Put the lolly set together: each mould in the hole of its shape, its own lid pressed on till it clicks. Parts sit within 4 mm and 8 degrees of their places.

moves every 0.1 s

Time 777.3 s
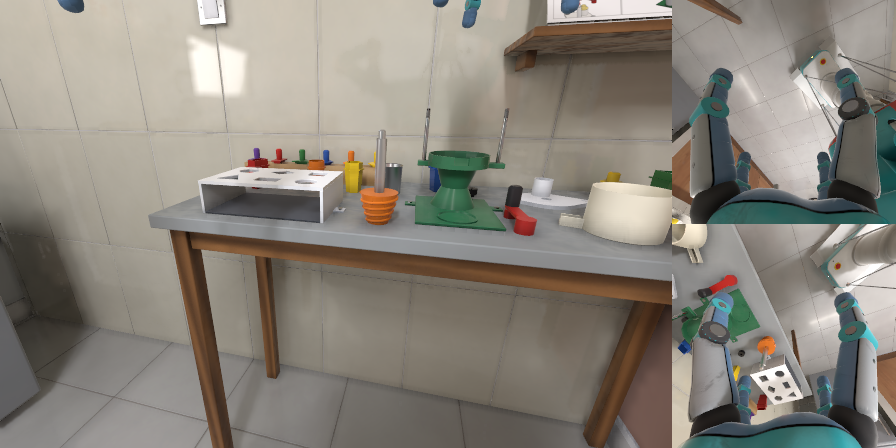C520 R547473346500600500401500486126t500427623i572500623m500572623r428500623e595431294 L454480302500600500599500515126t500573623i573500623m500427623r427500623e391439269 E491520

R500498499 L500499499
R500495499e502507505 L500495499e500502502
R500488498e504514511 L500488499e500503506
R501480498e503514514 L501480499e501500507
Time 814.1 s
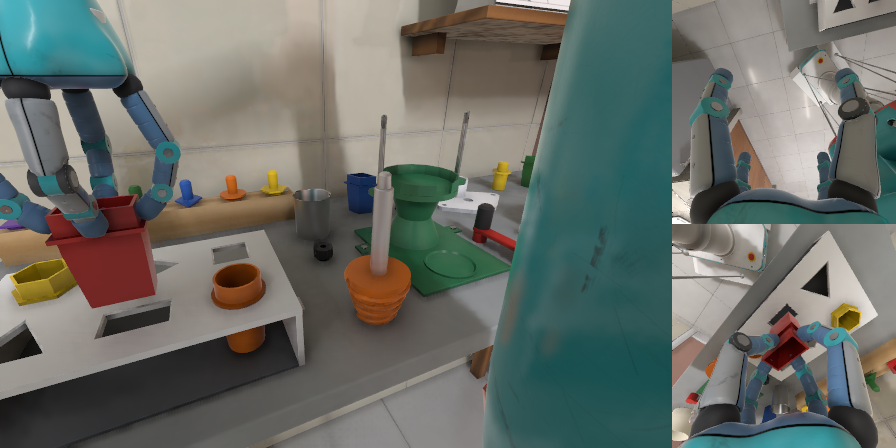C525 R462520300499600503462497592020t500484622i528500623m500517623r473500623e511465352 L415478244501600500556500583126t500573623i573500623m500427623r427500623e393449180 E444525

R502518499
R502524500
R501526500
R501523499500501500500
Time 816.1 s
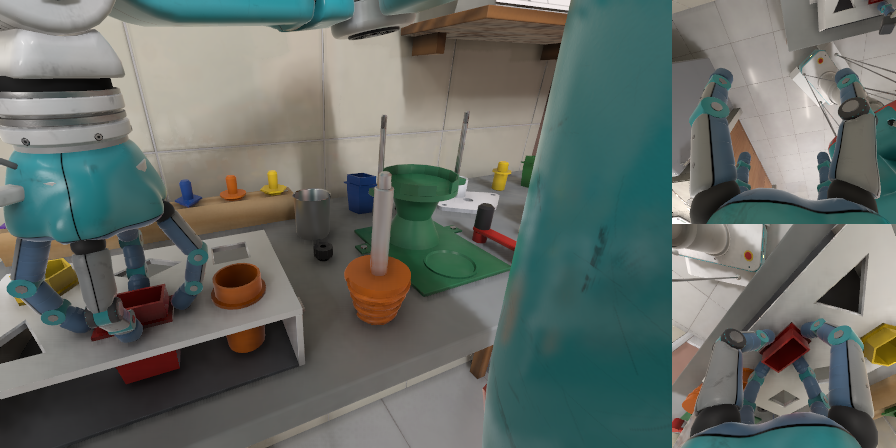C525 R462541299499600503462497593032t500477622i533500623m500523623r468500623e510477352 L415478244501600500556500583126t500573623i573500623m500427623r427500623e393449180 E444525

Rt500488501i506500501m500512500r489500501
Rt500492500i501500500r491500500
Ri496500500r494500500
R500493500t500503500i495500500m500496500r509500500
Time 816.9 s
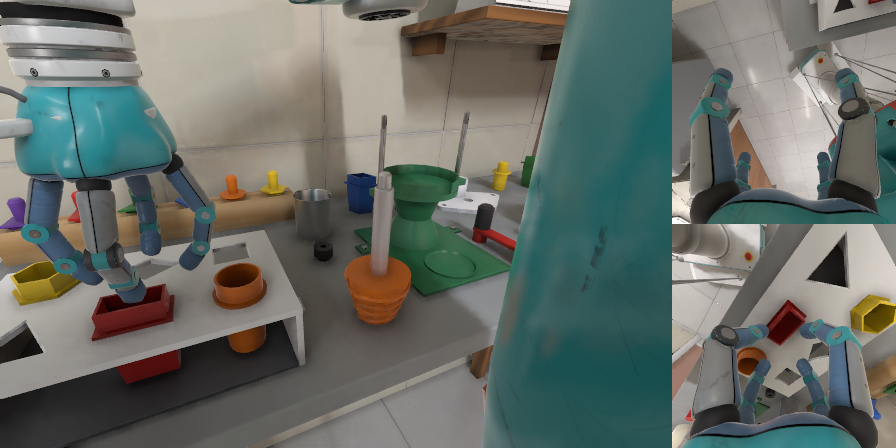C525 R465532305499600502473498596048t500469623i531500623m500530623r468500623e514472354 L415478244501600500556500583126t500573623i573500623m500427623r427500623e393449180 E444525

R519490537499519498500t500506499i492500498m500491498r507500498
R522493542499520498500t500501500i498500500m500498500r503500500e544488513
R524494544499519498500t500499501i501500501m500503501r499500501
R524495546500519498500
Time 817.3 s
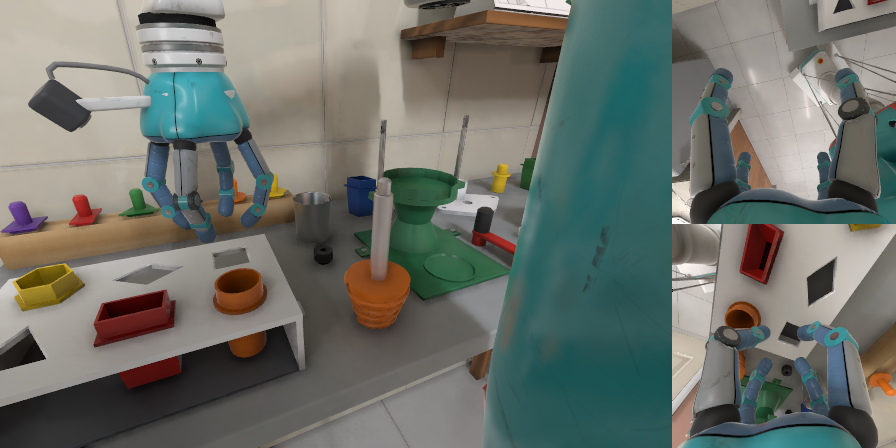C525 R474531323503600500501500600044t500471623i529500623m500528623r471500623e532469359 L415479244500600500556500583126t500573623i573500623m500427623r427500623e393450180 E444525

R524497546500519498500
R524497548500519498500
R525497548500519498500
R525498548500519498500
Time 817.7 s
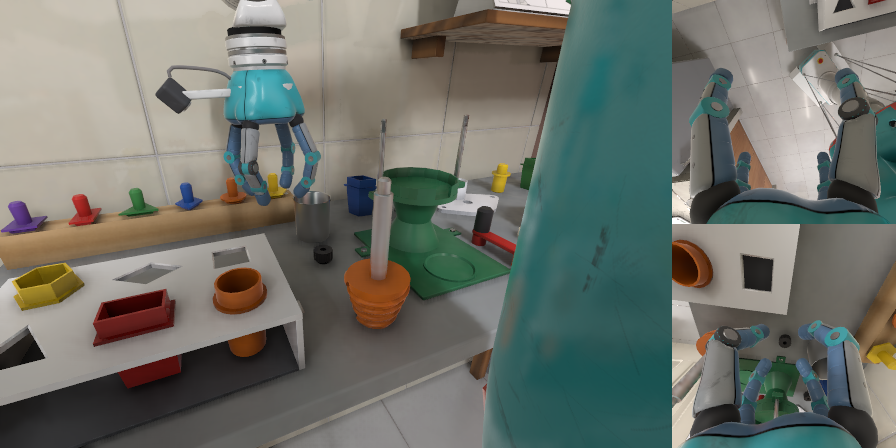C525 R485530343505600499530500596047t500470623i530500623m500530623r470500623e550465359 L415479244501600500556500583126t500573623i573500623m500427623r427500623e393450180 E444525

R524499549500519498500
R524499549501519499500
R525499548501519499500
R526499546501519499500
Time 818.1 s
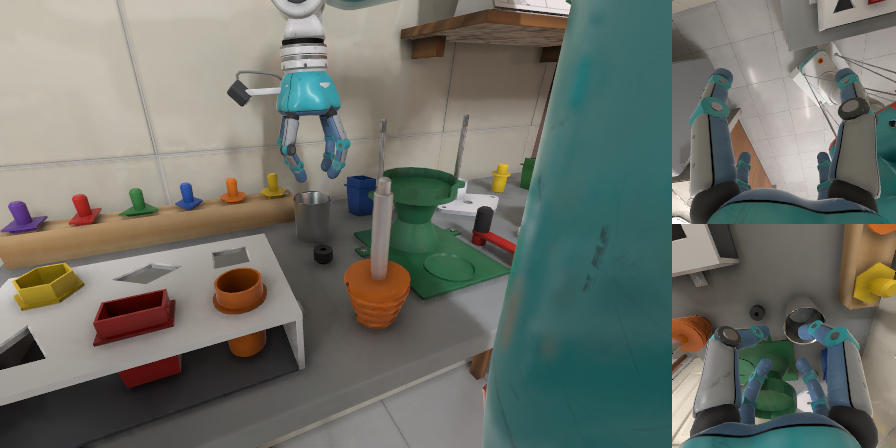C525 R496530364507600497555498583047t500470623i530500623m500530623r470500623e562463358 L415479244501600500556500583126t500573623i573500623m500427623r427500623e393450180 E444525

R526499545502519500500
R528500544502519501500
R530500544502519502500
R529501540502518503500
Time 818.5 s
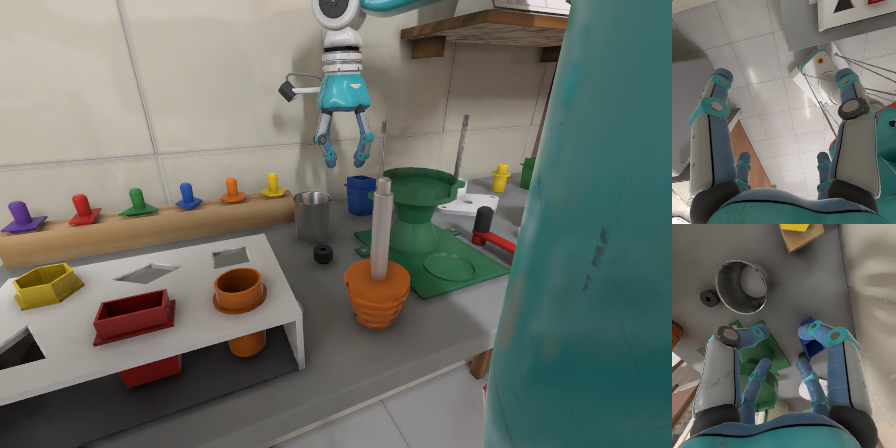C525 R506531381505600498574498567047t500470623i530500623m500530623r470500623e569461355 L415479244501600500556500583126t500573623i573500623m500427623r427500623e393450180 E444525

R525502533502516503500
R518503524502512503500
R512503515501509502500
R506501508501506501500
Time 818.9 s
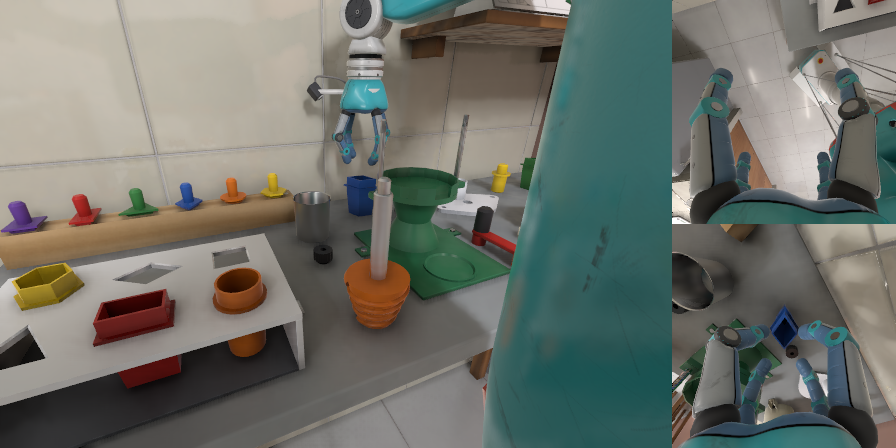C525 R515532393500600500587500550047t500470623i530500623m500530623r470500623e573460354 L415479244501600500556500583126t500573623i573500623m500427623r427500623e393450180 E444525

hold
R501499500
hold
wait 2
Re498494499
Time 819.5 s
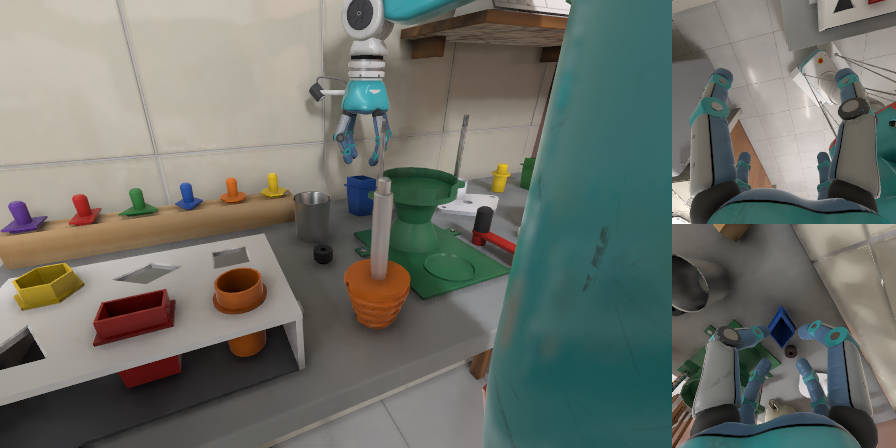C525 R515533393500600500587500549047t500470623i530500623m500530623r470500623e573460354 L415479244501600500556500583126t500573623i573500623m500427623r427500623e393450180 E444525

hold
Re498493499
hold
Re497492499
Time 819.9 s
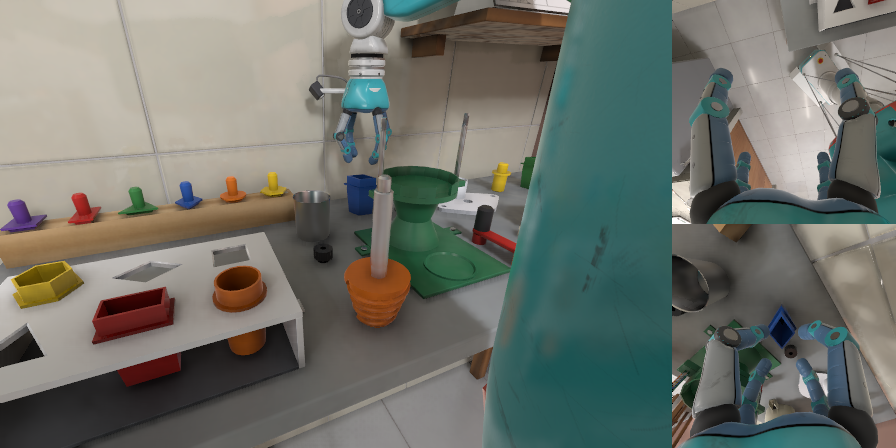C525 R515532393500600500587500549047t500470623i530500623m500530623r470500623e572457354 L415479244500600500556500583126t500573623i573500623m500427623r427500623e393450180 E444525

hold
Re497492499
Re496491499
hold
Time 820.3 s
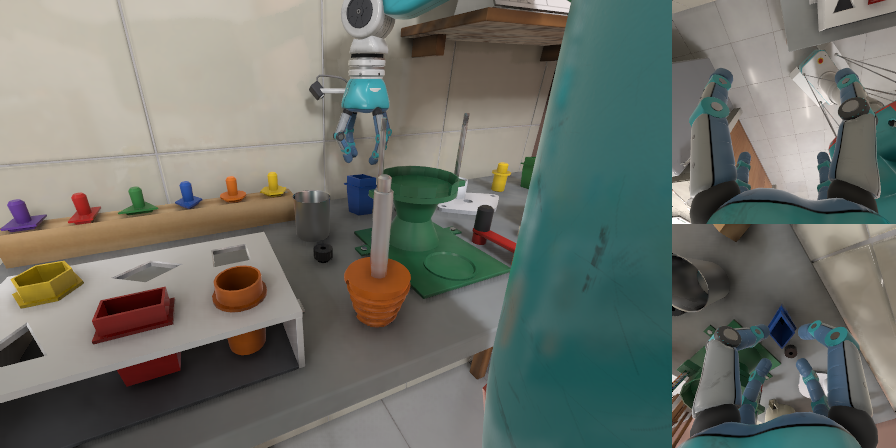C525 R515532393500600500587500549047t500470623i530500623m500530623r470500623e570454353 L415479244500600500556500583126t500573623i573500623m500427623r427500623e393450180 E444525

hold
hold
hold
R500506499
R500514498
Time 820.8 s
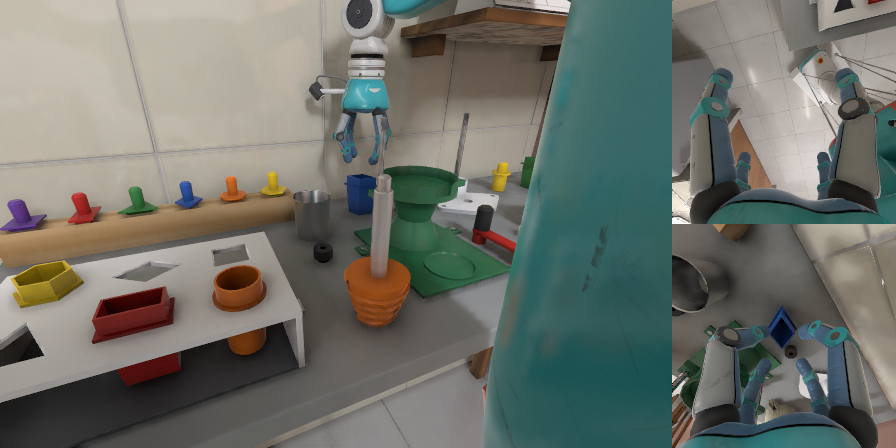C525 R515533393500600500587500549047t500470623i530500623m500530623r470500623e570454354 L415479244501600500556500583126t500573623i573500623m500427623r427500623e393450180 E444525

R500520498500499500500
R500520498
R501516498e495502502
R501511499e494500502
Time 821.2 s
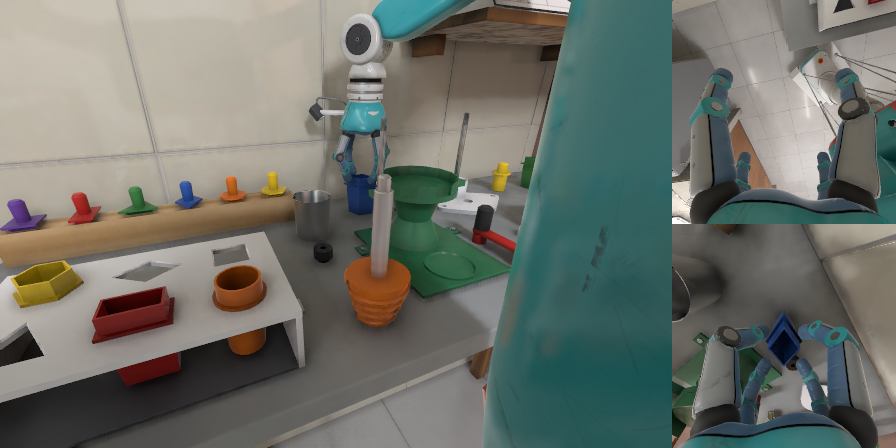C525 R515541392500600500587500550047t500470623i530500623m500530623r470500623e568456355 L415479244501600500556500583126t500573623i573500623m500427623r427500623e393450180 E444525

hold
R500501499
hold
Rt500506500i495500500m500495500r505500500
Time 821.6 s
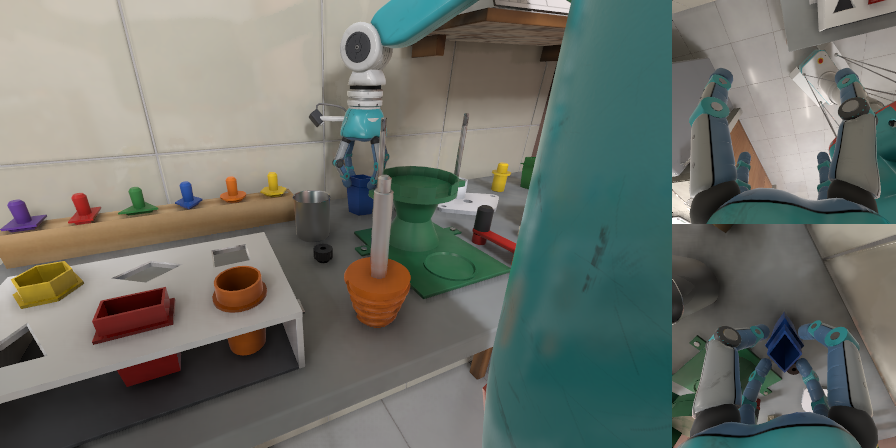C525 R515543392500600500587500550046t500470623i530500623m500530623r470500623e567456355 L415479244500600500556500583126t500573623i573500623m500427623r427500623e393450180 E444525

hold
Rt500506500i495500500m500495500r505500500
Rt500506500i495500500m500495500r505500500
Rt500506500i495500500m500495500r505500500
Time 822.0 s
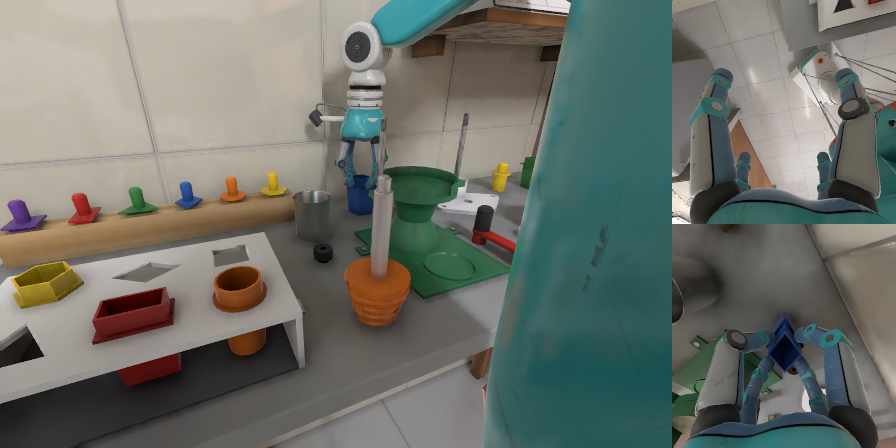C525 R515543392500600500587500550032t500478623i524500623m500524623r476500623e567456355 L415479244501600500556500583126t500573623i573500623m500427623r427500623e393450180 E444525

Rt500506500i495500500m500495500r505500500
Rt500502500i495500500m500495500r505500500
Rt500500499i500500499m500500499r505500500
R501499500t500504499i496500499m500496499r503500499
Rt500508497i491500497m500491497r507500497
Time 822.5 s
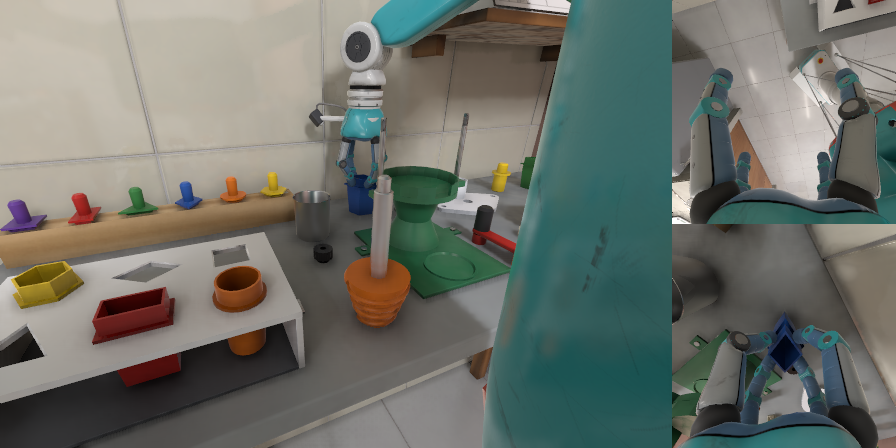C525 R515543392500600500587500550028t500481624i522500624m500522624r480500624e567456355 L415479244501600500556500583126t500573623i573500623m500427623r427500623e393450180 E444525

Rt500510496i488500495m500488495r509500495
Rr510500495
R501494499
R501486499t500508497
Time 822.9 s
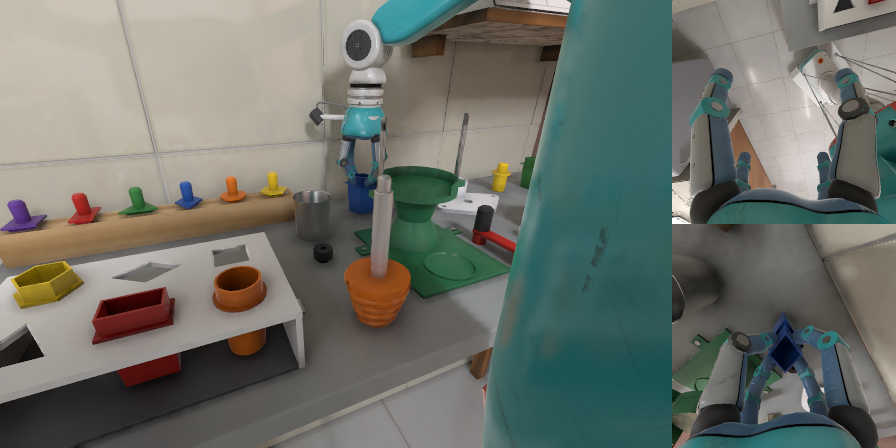C525 R515543392500600500587500550027t500482623i522500624m500522624r480500623e567455355 L415479244501600500556500583126t500573623i573500623m500427623r427500623e393450180 E444525

R500476500
R500469500
R501466500
R501466499
